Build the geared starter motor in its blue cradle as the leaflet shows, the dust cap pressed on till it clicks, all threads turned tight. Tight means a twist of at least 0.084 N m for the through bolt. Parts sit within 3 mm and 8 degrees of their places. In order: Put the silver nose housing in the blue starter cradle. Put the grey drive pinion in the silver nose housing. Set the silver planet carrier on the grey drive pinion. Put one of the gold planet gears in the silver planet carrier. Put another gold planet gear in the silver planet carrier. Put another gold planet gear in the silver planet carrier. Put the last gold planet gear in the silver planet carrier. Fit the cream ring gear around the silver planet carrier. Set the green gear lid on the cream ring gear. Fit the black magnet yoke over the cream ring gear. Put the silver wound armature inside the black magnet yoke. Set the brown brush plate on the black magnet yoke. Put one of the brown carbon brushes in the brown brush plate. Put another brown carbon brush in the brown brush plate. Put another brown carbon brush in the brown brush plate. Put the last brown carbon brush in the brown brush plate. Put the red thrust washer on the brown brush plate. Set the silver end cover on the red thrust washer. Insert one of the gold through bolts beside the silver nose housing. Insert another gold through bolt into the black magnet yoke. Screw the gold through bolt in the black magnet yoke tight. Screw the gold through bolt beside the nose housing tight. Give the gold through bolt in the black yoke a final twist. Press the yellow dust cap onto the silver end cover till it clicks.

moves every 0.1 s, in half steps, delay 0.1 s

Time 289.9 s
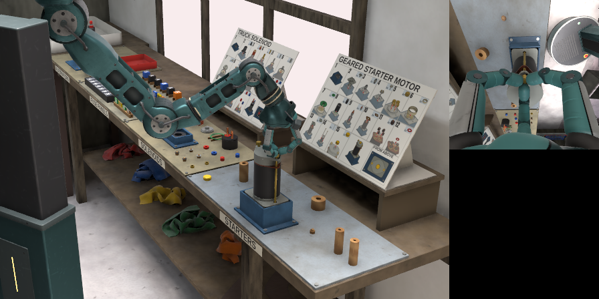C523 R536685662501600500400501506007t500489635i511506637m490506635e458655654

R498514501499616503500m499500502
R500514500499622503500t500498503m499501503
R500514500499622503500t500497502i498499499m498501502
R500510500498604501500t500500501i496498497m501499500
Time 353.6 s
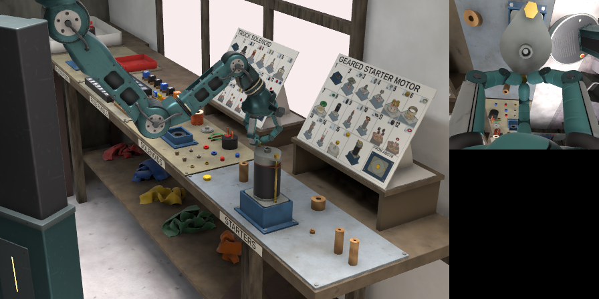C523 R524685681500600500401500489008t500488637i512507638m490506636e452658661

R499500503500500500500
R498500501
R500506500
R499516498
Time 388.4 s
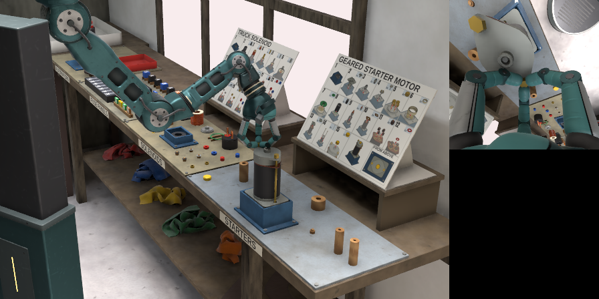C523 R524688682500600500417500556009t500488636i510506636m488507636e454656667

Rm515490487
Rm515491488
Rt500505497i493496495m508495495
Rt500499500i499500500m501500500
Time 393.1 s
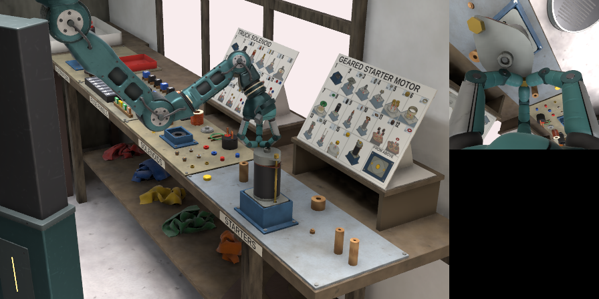C523 R524688682500600500418500557008t500488635i511506636m489507636e454655667

hold
Rt500509494i486492489m514492489
Rt500504497i493496495m507496495
Rt500499500i499500500m501500500
R502496499i501500500m499500500
R502496499t500498500i501501500m498501500
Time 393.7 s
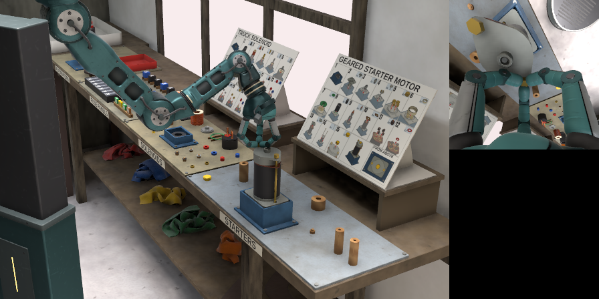C523 R524688682500600500418500558009t500488635i511506636m488507636e454655667

R502494499t500498500i502501499m498501499
R500492500t500498500
R498492501
Rt500498501m500500501
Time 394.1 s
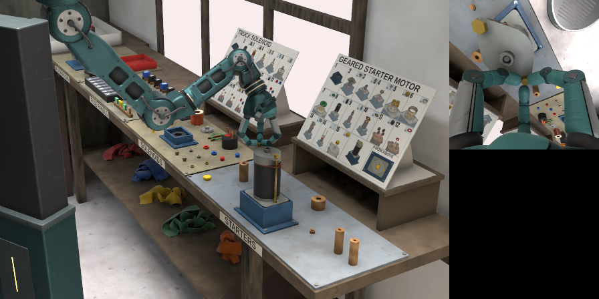C523 R525686682500600500418500557014t500486635i513508636m486508635e455655667

Ri501501501m500500501
R500500500
hold
R500502500500476500500
R500502500500436500500m499500500
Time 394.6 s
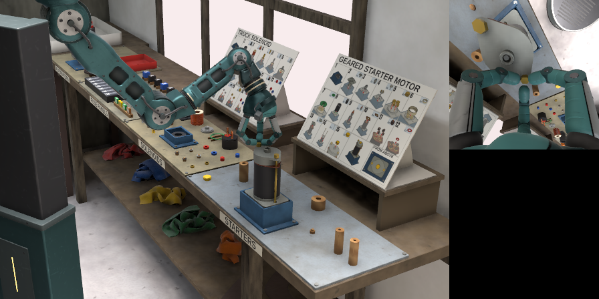C523 R525686682500600500418500557016t500484636i514508636m486508636e455655667

R499504498500412500500t500499500
R499502498500406500500
R499504498500430500500
R500508500500468500500
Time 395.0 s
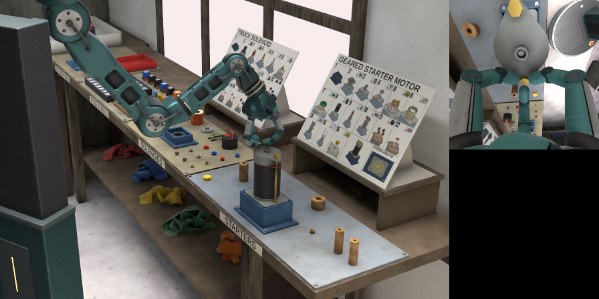C523 R524686682500600500400500503017t500483636i514508636m485508636e452658662

R500510500
hold
hold
hold
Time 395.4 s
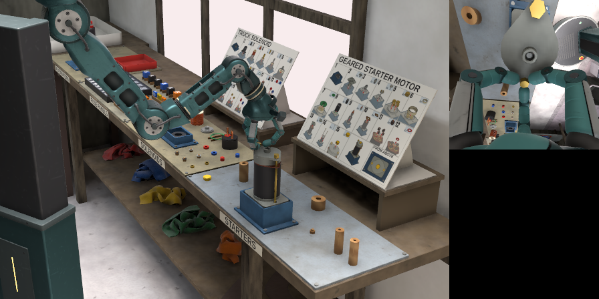C523 R525688682500600500401500489017t500483636i514508636m485509636e451659661

hold
Rt500505500i496498500m504498500
hold
Rt500505500i496497500m500500499
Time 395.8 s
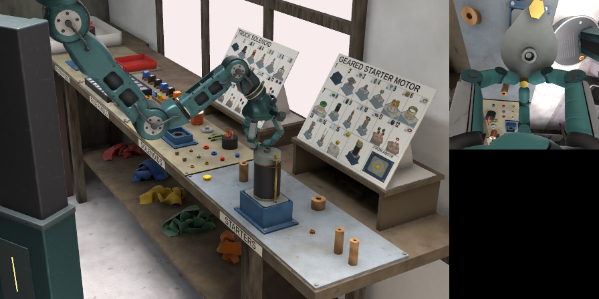C523 R525688682500600500401500489016t500484636i514508637m486508637e451659661

Rt500499500i499500500m501499499
Rt500504497i494496495m507496495
Rt500508494i489494491m513493492
Rm512493491
Rm512493492
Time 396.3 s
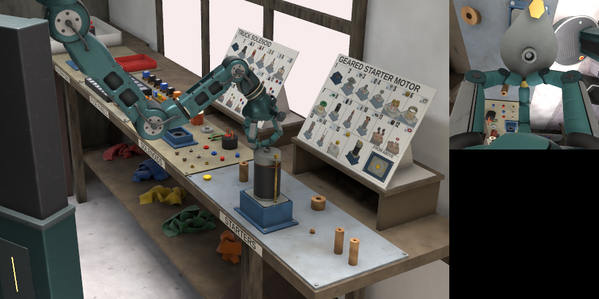C523 R524688682500600500401500489010t500488636i511506636m487507636e451659661

R500498500500516500500t500508494i488493490m513492490
R500498500500542500500t500509493i487492489m514492489
R501498502502560499500t500510493i485492488m516491488
R501498502499564498500
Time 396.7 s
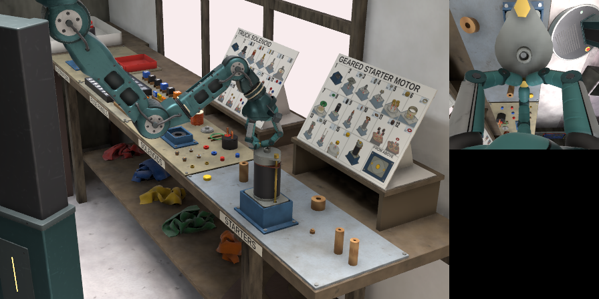C523 R524688682499600500400499509010t500488635i511506636m487507636e451659662

R501498502499564498500
R503500501500564500500m516491487
R503500501500548500500
hold
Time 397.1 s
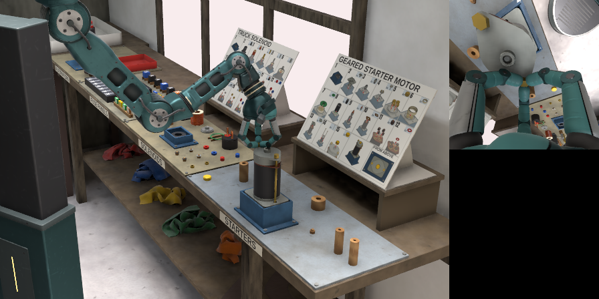C523 R524688682500600500416500554008t500489635i511506636m488507636e453656666

hold
R502498499i486492488m514492489
Rt500504497i493496495m507496495
R502496499t500499500i499500500m501500500
R502496499500502500500i501500500m499500500
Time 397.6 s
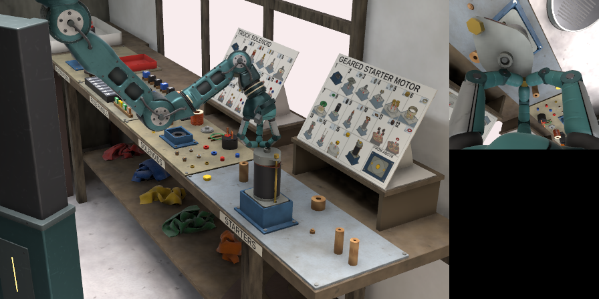C523 R524688682500600500418500557008t500488635i511506636m488507636e454655667

R502496499t500498500i501501500m498501500
R500494500t500498500i502501499m498501499
R500490500t500497500
hold
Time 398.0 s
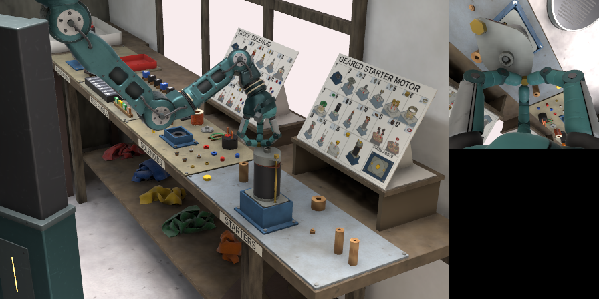C523 R525686682500600500418500558013t500486636i513507636m486508636e454655667

Ri501501500
Rt500499501m500500501
Rt500499501
R500496500
R500482500500496500500
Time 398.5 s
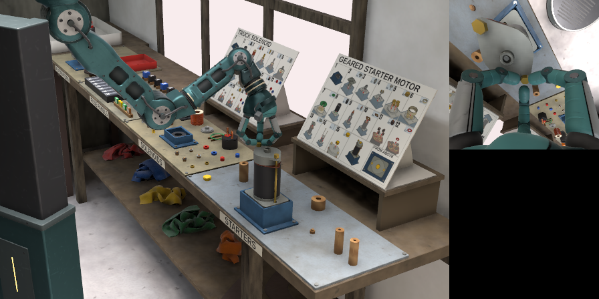C523 R525686682500600500418500558016t500484636i514508636m486508637e455655667

R504468494500492500500
R513468476500482500500
R522478460500472500500
R527494451500468500500
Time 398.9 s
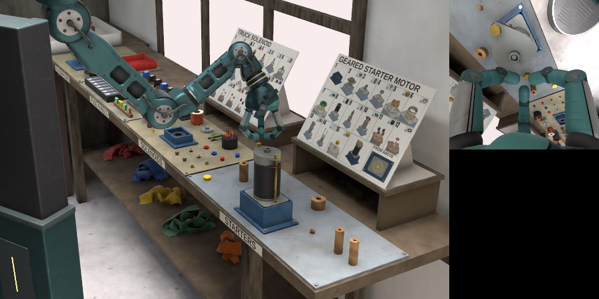C523 R526680678500600500413500549016t500484636i514508636m486508637e457653666

R528508448500466500500
R526516449500466500500
R526518454500470500500
R522516460500476500500
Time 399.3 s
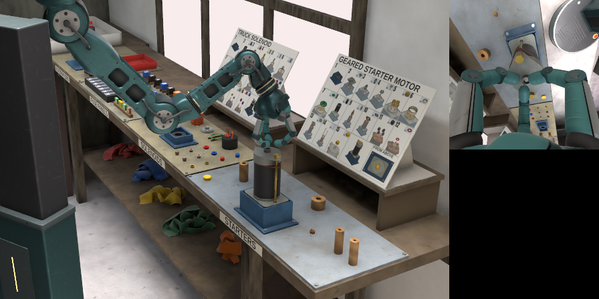C523 R533682667500600500403500526016t500484636i514508636m486508637e458654659

R518512469499484498500
R510506484501492497500
hold
R498500501500500500500
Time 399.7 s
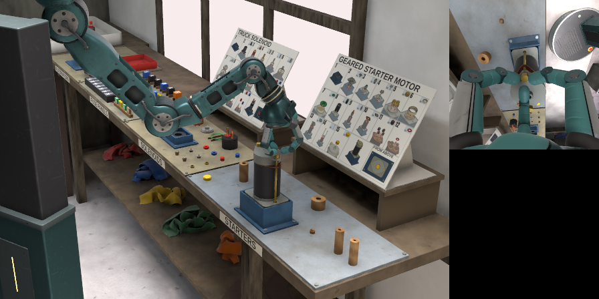C523 R536684662500600500401500515016t500484636i514508636m486508637e459654654

hold
R500500500
hold
Rt500505500i496498501m504498500
Rt500502499i498499499m503498498
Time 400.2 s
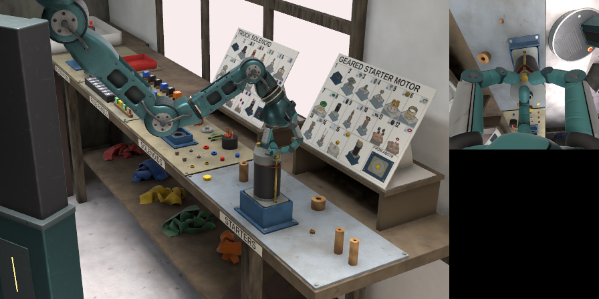C523 R536684662500600500401500515016t500484636i514508636m486508637e459654654

Rt500502500i499499500m502499500
Rt500501500i498499499m502499499
Rt500504498i495497497m505497497
Rt500501500i499500500m501499500
Rt500503499i496498498m504498498
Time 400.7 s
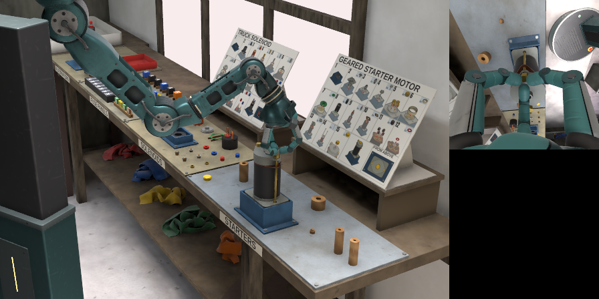C523 R536684662500600500401500516007t500488636i510506635m490506635e459654654

Rt500499501i501501502m498501502
R498508501500492500500
R498522501500480500500
R498524501500506500500
R497516499501564502500
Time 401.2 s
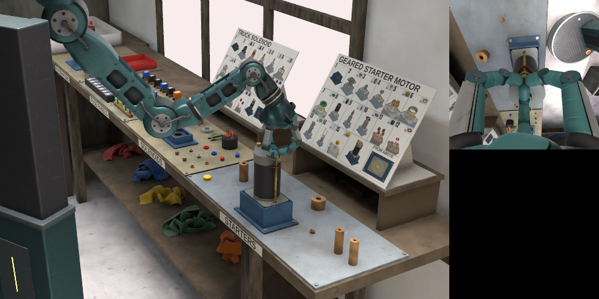C523 R536686662500600500400500508006t500488636i510505635m491505635e458655654

R498514501499604503500
R501514502499618503500i502501503m498501503
R501514502498620501500i503502504m498501504
R501514502498620501500i502501503m498501503
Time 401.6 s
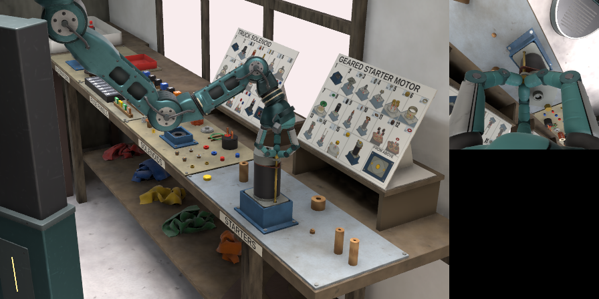C523 R535686662500600501426499567005t500488636i509505634m491505634e462651659

R502506499498568501500t500502499i499500501m501500501
R502494499499472503500t500503498i498499499m502499499
R500490500501406502500m502499499
R497494499500384500500t500504498i497498498m503498498
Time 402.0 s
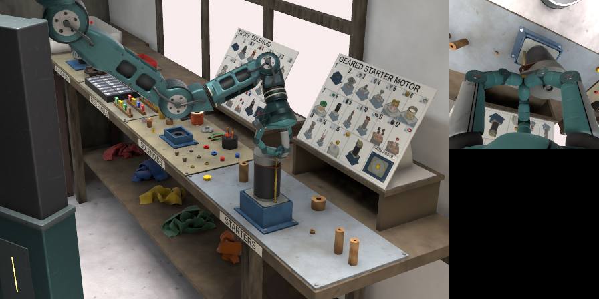C523 R536686662500600501456499590004t500488636i508505634m492505635e467646661

R496498497499382498500t500498502i502501502m498501502
R497500499499386498500
R499500498499428498500
R502502499
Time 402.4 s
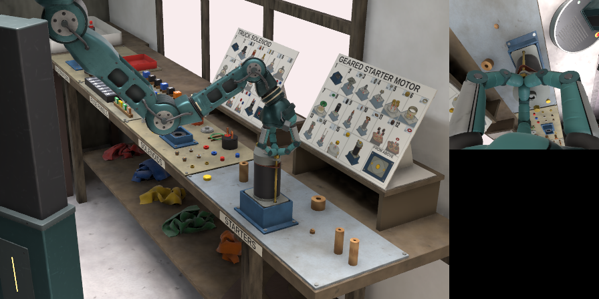C523 R535685662499600500403499524004t500489636i509505635m491505635e459654655

hold
hold
hold
hold
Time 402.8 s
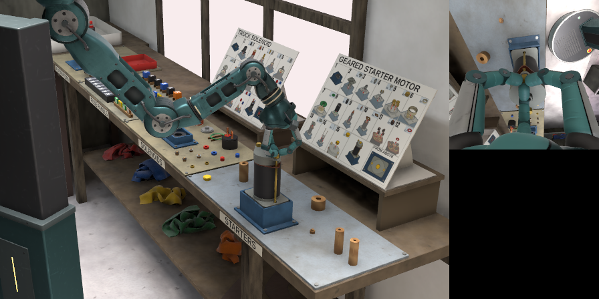C523 R536685662500600500401500514006t500488637i510506636m490506636e459655654

R499508498500490500500
R499516498500488500500
R497516499501534502500
R496514500501588502500i501501501
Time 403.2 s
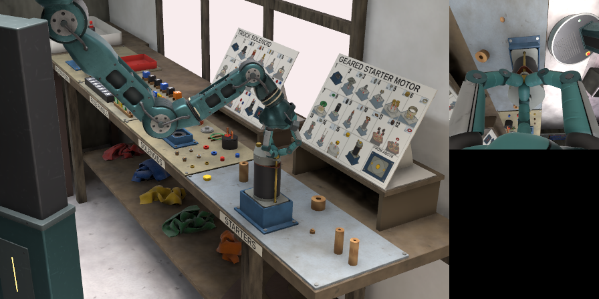C523 R536686662501600500400501509005t500489635i509505635m491505635e458655654

R498514501501614502500i502501502m499501502
R498514501499620503500m498501502
R500514500499620503500t500498503i502501503m498501503
R500512500498604501500
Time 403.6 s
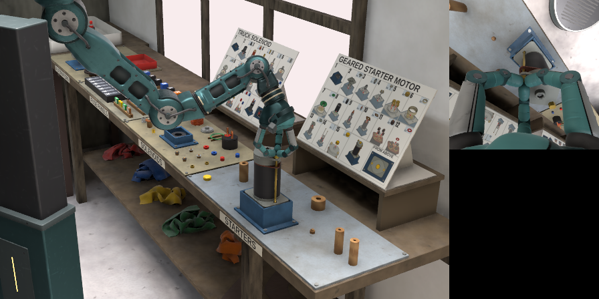C523 R535686662501600501434500575005t500489635i509505635m491505635e463650659

R500500500498522501500t500498504i503502503m497501503
R500492500499432503500t500497504i503502503m497502503
R499494498499390503500
R498498496500382500500i499500500m500500499
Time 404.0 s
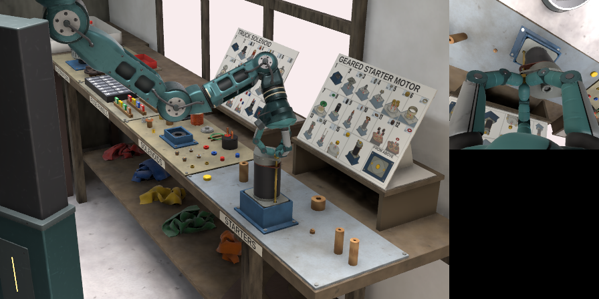C523 R535685662500600501448499585008t500488637i511506637m489506637e465648661

R496500497499382498500t500501499i499499499m501499499
R499502498499390498500t500501498
R502510499501432497500t500502498
R500518500502484499500t500502498
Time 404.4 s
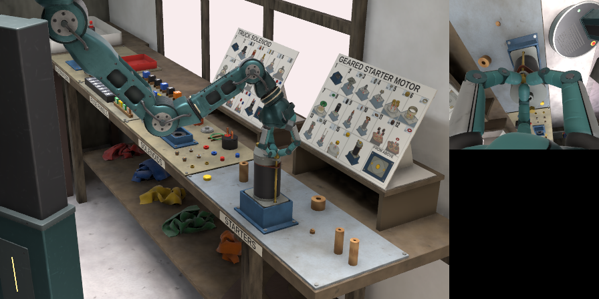C523 R535685661500600499401500515009t500487638i511506637m489506637e459655654

R498516501501546502500
R498514501499596503500
R498512501499618503500
R498512501499622503500m498501503
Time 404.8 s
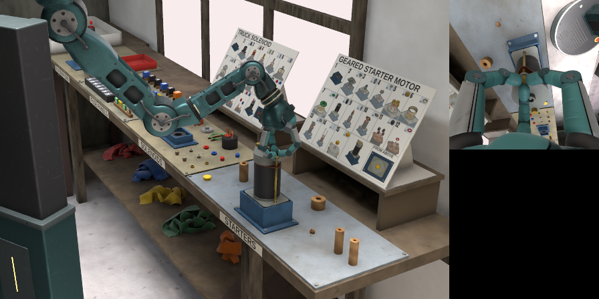C523 R535686662500600500408500538007t500488636i511506637m491505634e459654656

R500512500499622503500m498501504
R500510500498604501500
R500498500498522501500
R499490498498434501500m497502505
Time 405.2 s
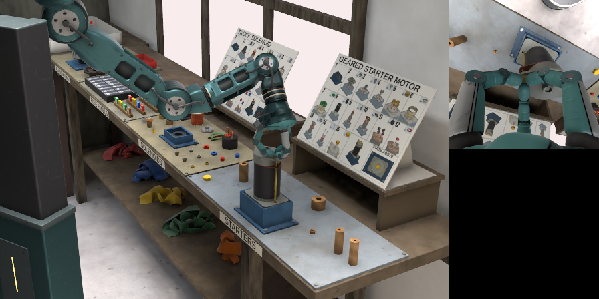C523 R535686662501600501468499595007t500488636i511506637m491505634e468645662

R499492498498392501500t500501500m497502504
R497496499497384499500
R496500497499382498500m499500500
R499502498500390500500t500499500m500500499
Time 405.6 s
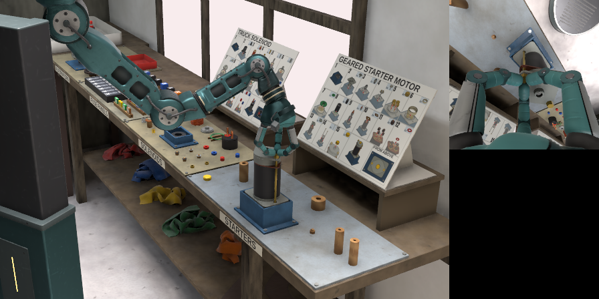C523 R535685662500600500416499554008t500489636i511506637m489507639e461652658

R502510499500432500500m501499498
R502518499500484500500
R500516500500546500500
R496514500501596502500t500499502m502499499
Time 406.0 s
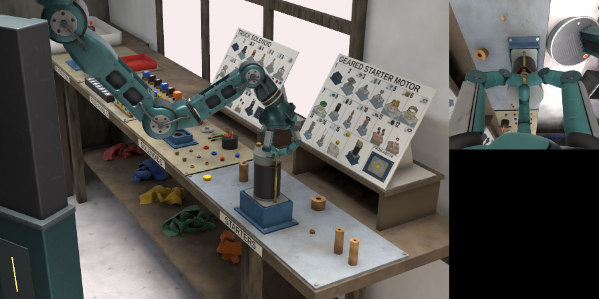C523 R536686662500600500400500506008t500489635i511506637m488507637e458655653

R497512499501618502500
R500512500499622503500t500498503
R500512500499622503500t500498504m502499499
R499508498498606501500t500497505
